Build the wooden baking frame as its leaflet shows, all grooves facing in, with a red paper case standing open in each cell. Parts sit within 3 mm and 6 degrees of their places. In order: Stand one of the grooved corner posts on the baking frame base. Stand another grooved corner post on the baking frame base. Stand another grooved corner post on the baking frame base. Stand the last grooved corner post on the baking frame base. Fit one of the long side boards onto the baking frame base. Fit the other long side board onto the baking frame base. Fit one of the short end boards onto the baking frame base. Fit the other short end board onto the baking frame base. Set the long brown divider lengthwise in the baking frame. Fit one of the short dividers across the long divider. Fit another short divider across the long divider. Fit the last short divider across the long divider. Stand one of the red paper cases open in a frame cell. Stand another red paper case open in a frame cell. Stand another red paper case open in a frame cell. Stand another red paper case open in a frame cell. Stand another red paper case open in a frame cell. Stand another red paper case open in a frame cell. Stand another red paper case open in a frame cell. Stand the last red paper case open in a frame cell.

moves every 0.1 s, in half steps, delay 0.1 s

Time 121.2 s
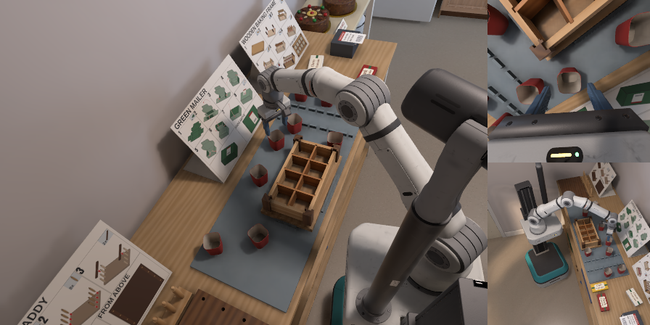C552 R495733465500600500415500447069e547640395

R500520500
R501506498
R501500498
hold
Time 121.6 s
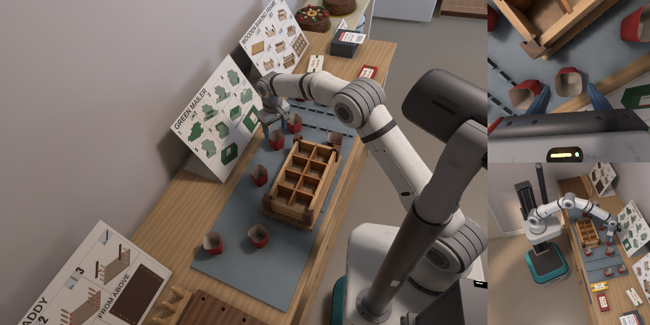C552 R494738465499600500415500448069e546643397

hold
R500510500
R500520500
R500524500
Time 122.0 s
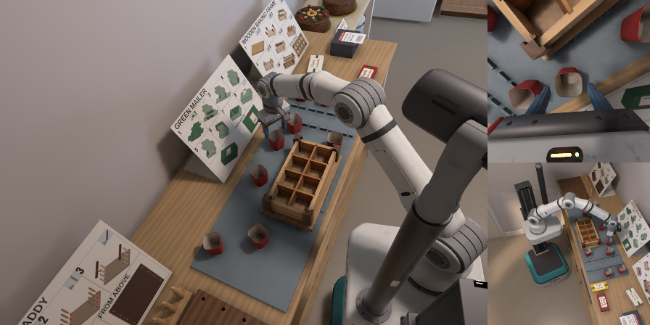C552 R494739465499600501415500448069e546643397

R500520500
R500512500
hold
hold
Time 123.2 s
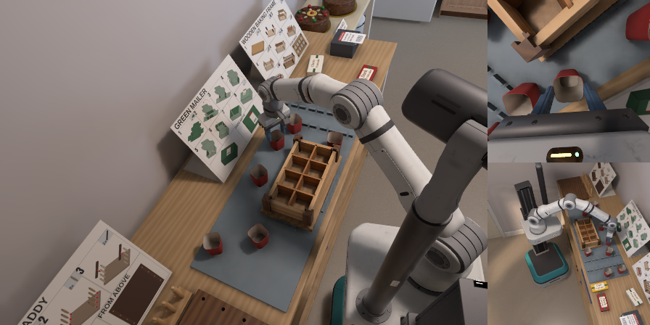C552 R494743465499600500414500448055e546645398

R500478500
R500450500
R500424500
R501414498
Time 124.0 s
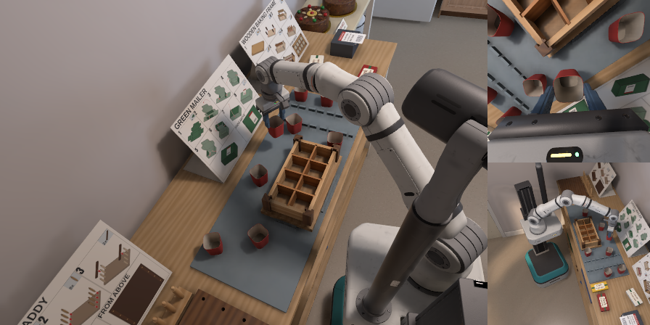C552 R495722464499600501413500450055e549637393

R536488409500568500500
R546498392500582500500
R547504387500586500500
R543508392498584499500
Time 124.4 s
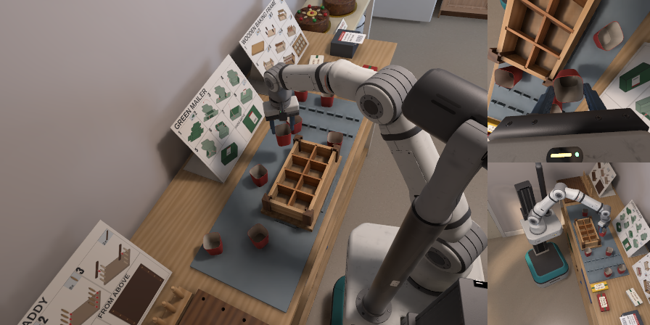C552 R502719446499600501400499496055e557623380

R534508415498566499500
R523506443497544500500
R514504472497524500500
hold
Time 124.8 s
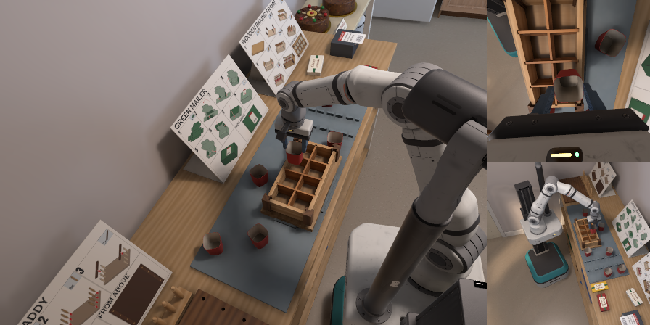C552 R510720428499600501410499544055e564614367

hold
hold
R500516500502496501500
R500536500502494501500
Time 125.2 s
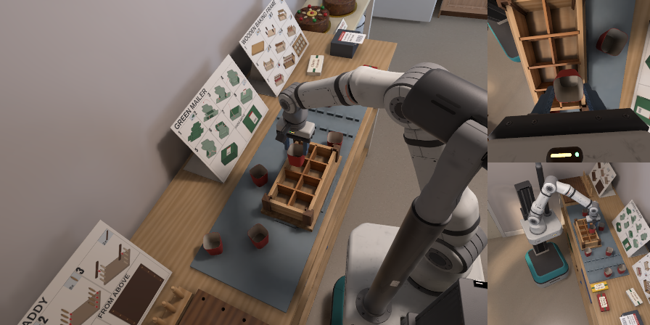C552 R510720427500600500412500548055e564614367

R499552502
R499558502
R500552500
R501542498
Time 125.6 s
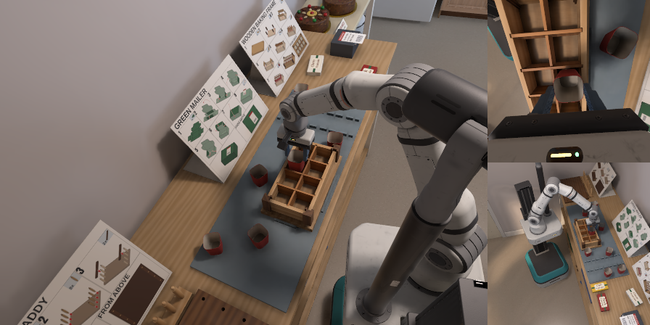C552 R510731427499600500411499545055e561616371

R500528500
R500520500
hold
hold
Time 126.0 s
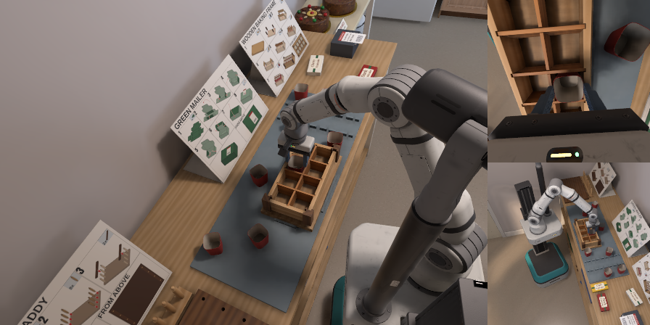C552 R510738427499600500411499545055e558619373

hold
R500500500
R500500500501500498510
R500500500501500498504
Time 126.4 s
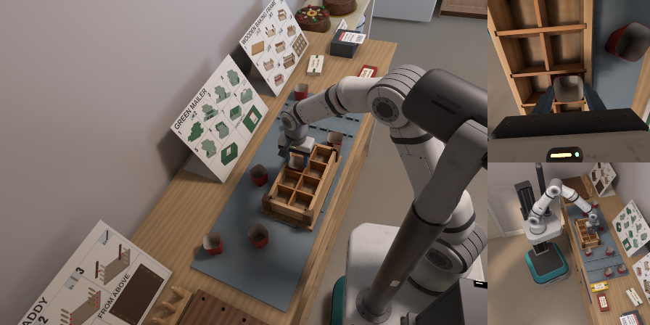C552 R510738427499600500411499545055e558619373

R500500500500500500500
hold
R500496500
R500480500
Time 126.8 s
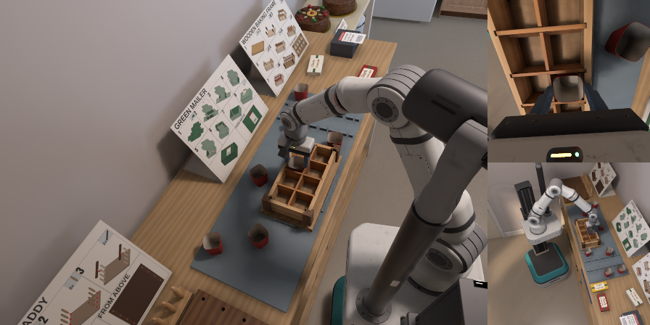C552 R510738427499600501411499545059e558619373

R500462503
R501458517500506500500
R501464538500512500510
R504476572500522500500
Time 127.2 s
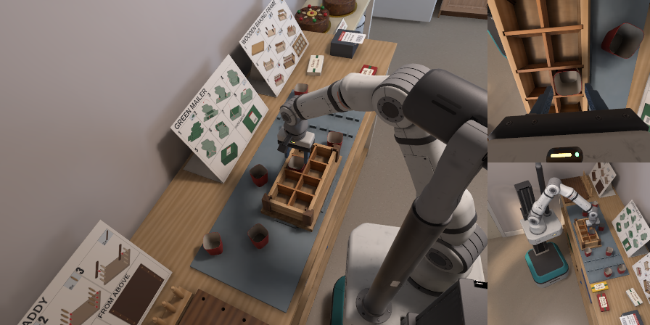C552 R510731428499600501412499547059e560617372

R506486597500532500500
R508494613500536500500
R507500617500536500500
R506500619500536500500
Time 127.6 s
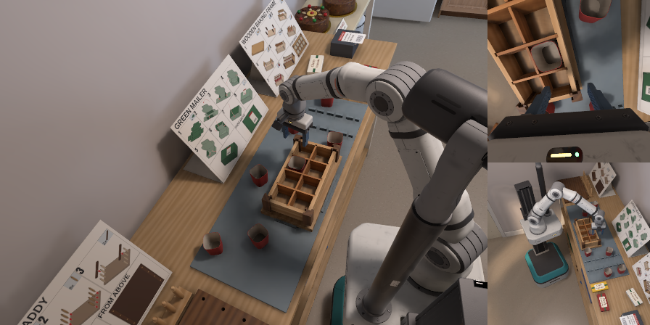C552 R511728448499600501423499564069e559623382

R506502619500538500500
R507506614500536500500
R506510603502532501500
R504520575502524501500
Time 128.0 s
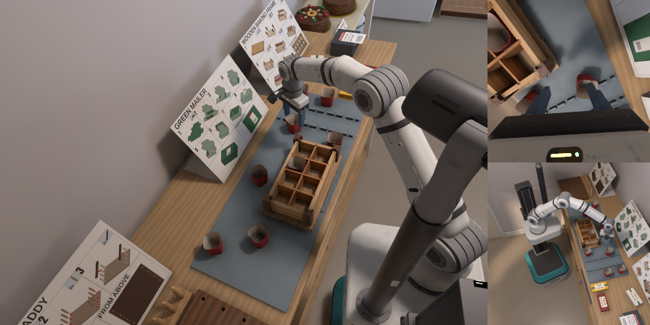C552 R513728473500600499444500583069e557637398

R502530544502514501500
R501540520503506500500
R500540506
R498526499500500500500
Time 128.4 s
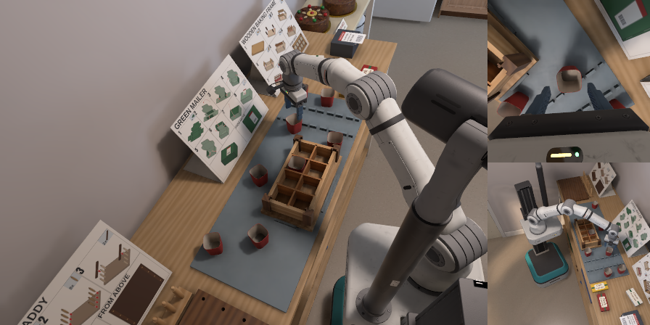C552 R513735485499600500455500589069e556647406

hold
R500500500
hold
R500500500
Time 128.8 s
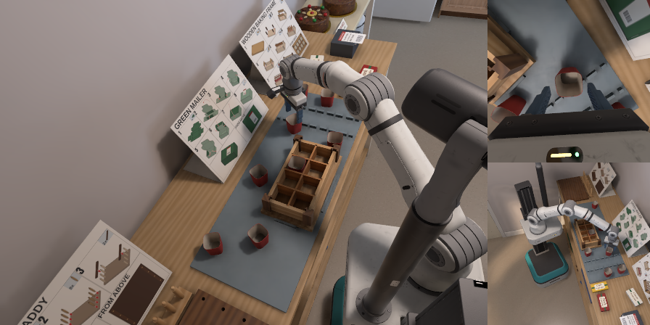C552 R513738485499600500455500589069e555649407

R500510500
R500520500
R500524500
R500520500
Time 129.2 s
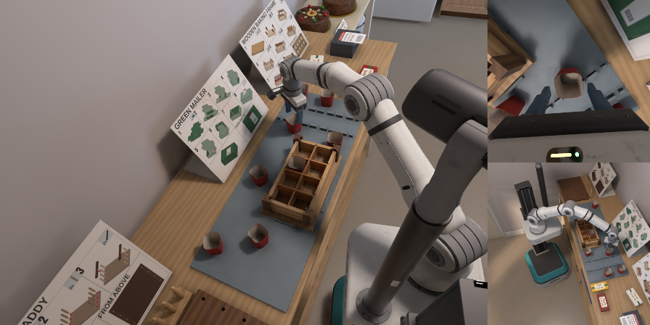C552 R513740485499600500455500589069e555650408

R500512500
hold
hold
R500498497500500500483
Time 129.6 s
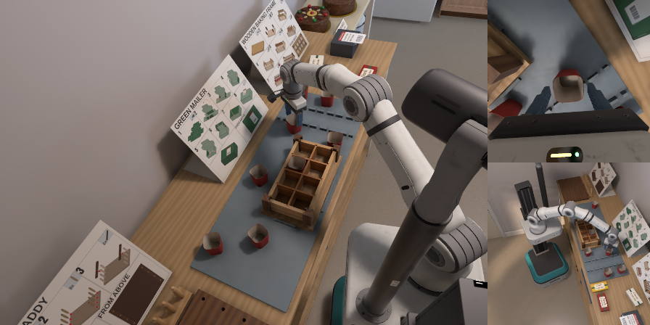C552 R513743485499600500455500589069e555651408

hold
R500500500
hold
hold
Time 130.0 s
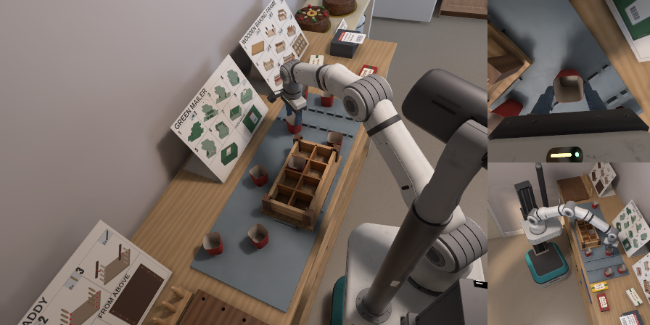C552 R513743485499600500455500589056e555650408

hold
hold
hold
R500478500
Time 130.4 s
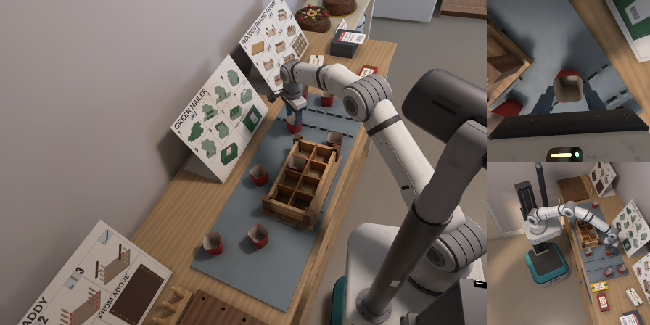C552 R513743485499600500455500589055e555651408

R500454500
R500428500
R500414500
R500410500
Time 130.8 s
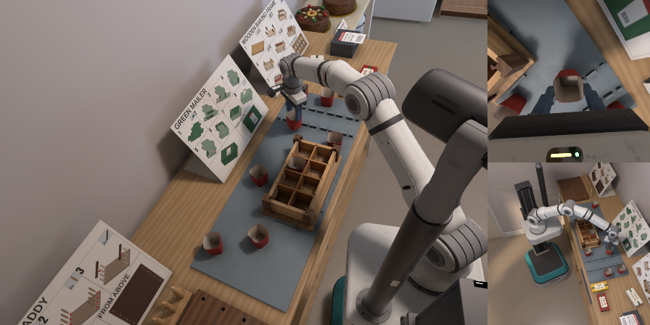C552 R513734485499600500455499589055e556647406

R501418496
R503438484500496500500
R506456466500490500500
R512476434500482500500
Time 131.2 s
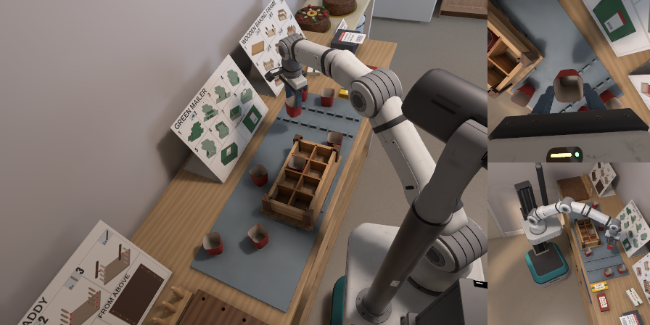C552 R513717484499600500454499589055e557642403

R519490405500474500500
R520498388502470501500
R521504384502470501500
R523508382500470500500
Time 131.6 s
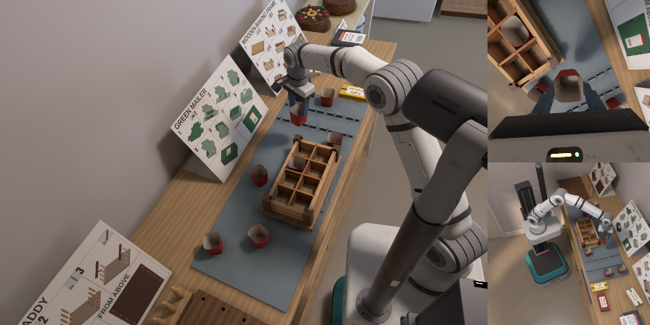C552 R517714465498600501439498579055e562626388

R523510382500468500500
R521508384500468500500
R523508385498470499500
R521508394498472499500
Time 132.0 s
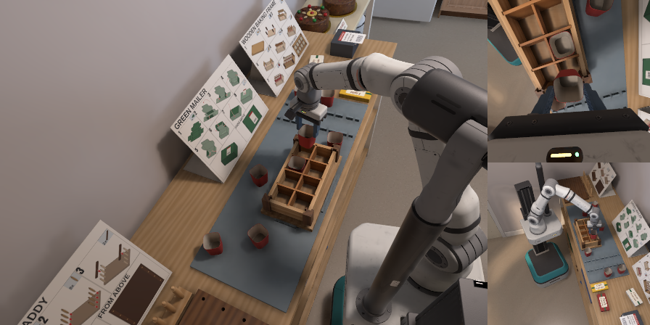C552 R522716440498600502422497563055e569613370

R516508408499476502500
R511514438499484502500
R506518468500492500500
R502512491498496499500
